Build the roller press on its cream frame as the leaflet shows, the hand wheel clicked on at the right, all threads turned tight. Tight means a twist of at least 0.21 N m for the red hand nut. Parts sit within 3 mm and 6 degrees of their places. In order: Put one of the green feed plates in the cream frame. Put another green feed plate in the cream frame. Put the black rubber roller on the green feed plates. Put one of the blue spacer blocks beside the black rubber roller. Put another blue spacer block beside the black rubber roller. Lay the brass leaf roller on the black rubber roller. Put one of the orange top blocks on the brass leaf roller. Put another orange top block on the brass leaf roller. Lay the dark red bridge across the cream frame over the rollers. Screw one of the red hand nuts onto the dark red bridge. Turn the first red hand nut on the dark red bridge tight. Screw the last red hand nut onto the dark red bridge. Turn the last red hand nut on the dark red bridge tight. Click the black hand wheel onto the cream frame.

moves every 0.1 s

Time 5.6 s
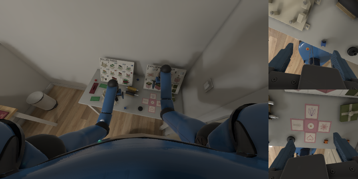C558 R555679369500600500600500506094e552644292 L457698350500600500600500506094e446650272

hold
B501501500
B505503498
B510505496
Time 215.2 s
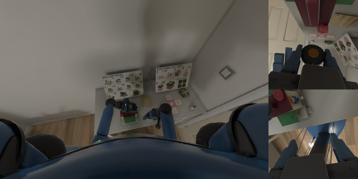C558 R529691296474597498596526505089e554649219 L501691322580560505499493600052e442654240

R530501472501500477500 L507500502522522515500
R521501481501499485500 L509505502527529519500
R512500489501499491500 L509507502528535521500
R505500496500500496500 L509507502527538521500
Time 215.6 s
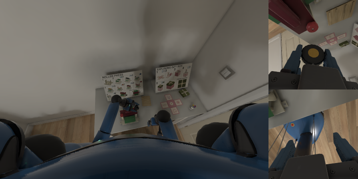C558 R539691287499600500600501506094e561645211 L504692323562579502545463581052e443654246

L509507501524540521500
L508506501520542521500
L508505501517544520500
L508505501514546520500
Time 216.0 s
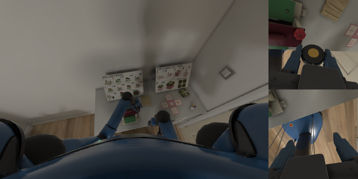C558 R539691287500600500600500506094e562645211 L508695323534594499592467522052e449653255

L509505501510547520500
L509505502506548519500
L508504502502548518500
L508503501499548518500
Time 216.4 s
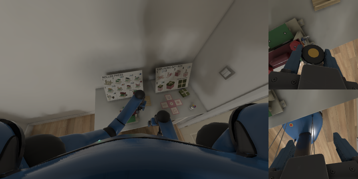C558 R539691287500600500600500506094e561645211 L512698324503600495587495450052e460650265

L508506501495548518500
L508512501492547517500
L507523501491540514500
L505539501492529511500
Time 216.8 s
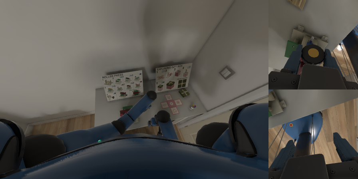C558 R539691287500600500600500506094e561645211 L515704325473596493535503406052e473644273

L503549501495517506500
L501551500498507502500
L500543500
L500530500
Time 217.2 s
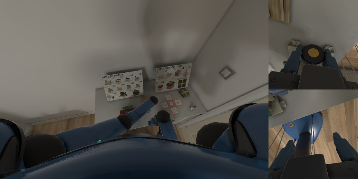C558 R539691287500600500600500506094e561645211 L516725325465594493519500402052e482637280

L500517500
hold
hold
hold
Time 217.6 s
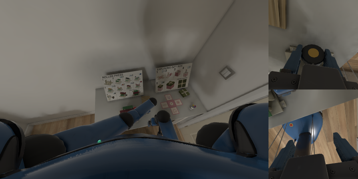C558 R539691287500600500600500506094e561645211 L516729325466594493520500402052e484635282

hold
L498499499
L496498499
L494499499
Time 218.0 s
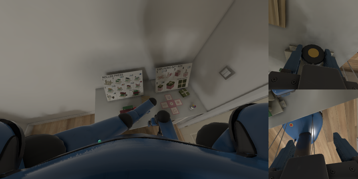C558 R539691287500600500600500506094e561645211 L515729324467594493520500402052e483636281

L494499499
L495499498
L495499499
L494500499
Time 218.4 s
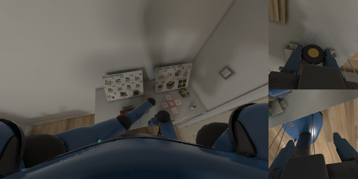C558 R539691287500600500600500506094e561645211 L513729324467594493520500402052e480638279

L495500499
L495500499
L495499498
L494500498
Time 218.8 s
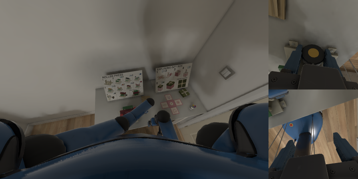C558 R539691287500600500600500506094e561645211 L511729324467594494520500402052e477640277

L493500498
L491500498
L490500498
R498499499 L488500497
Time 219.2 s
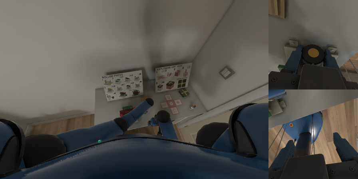C558 R539691287499600500600501506094e561645211 L509728323468595494520500402052e475642276

L498499499500500500500
L499500499500500501500
hold
L498499500
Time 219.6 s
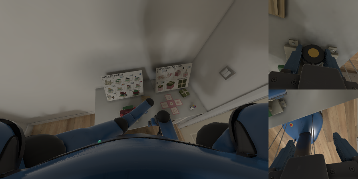C558 R539691287500600500600500506094e562645211 L510729324468595494520501402052e476641276

hold
R500500500
L498499499499500501500
L499499500
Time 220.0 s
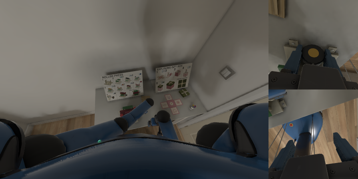C558 R539691287500600500600500506094e561645211 L510729323467594494520500402052e476641276

L501499500
L502499500
L504499501
hold
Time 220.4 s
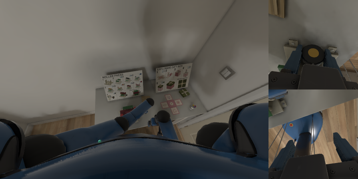C558 R539691287500600500600500506094e562645211 L511729324467594493520500402052e478640277

L504499501
hold
hold
L501500500
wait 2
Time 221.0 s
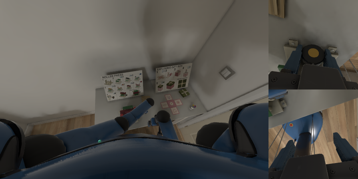C558 R539691287500600500600500506094e562645211 L510729324467594493520500402052e477640277

hold
L501500500500500500514
hold
hold
hold
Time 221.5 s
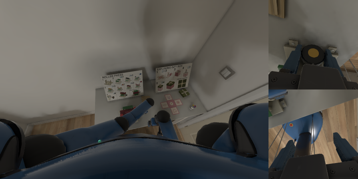C558 R539691287500600500600500506094e562645211 L510729324467594493520500402062e477640277

L501500500
hold
L501498500
L505491501
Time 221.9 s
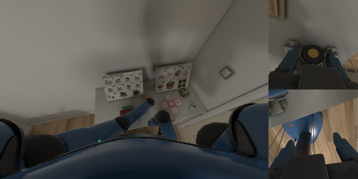C558 R539691287500600500600500506094e561645211 L511728324467594493520500402066e477640277

L510481502
L515467503
L515457504500499500528
L509453508502495499500
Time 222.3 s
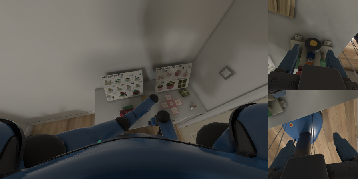C558 R539691287500600500600500506094e561645211 L517712325468594493522501402066e478640276

L499456513504490499500
L481467521506482497500
L465479528508474496500
L454491531509469495500
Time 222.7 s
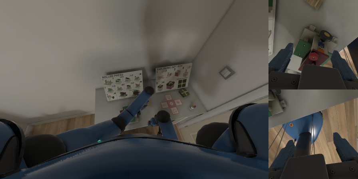C558 R539691287500600500600500506094e561645211 L507699336475597495551508414094e472642277

L449498532510467494500
L448501532509466494500
L449501531508467494500
L449500531507467494500
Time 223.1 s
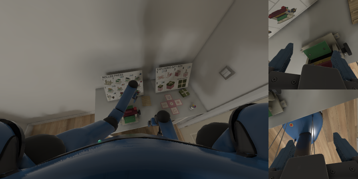C558 R539691287500600500600500506094e562645211 L484700350487599497587510452094e460645278

L450501531505467493500
L451506531504468493500
L455513528504471494500
L467525520503478496500
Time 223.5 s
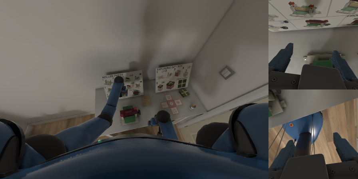C558 R539691287500600500600500506094e562645211 L464704363498600499600502497094e451644284

L481533512501487498500
L492530506501494499500
L498521502
L501511499
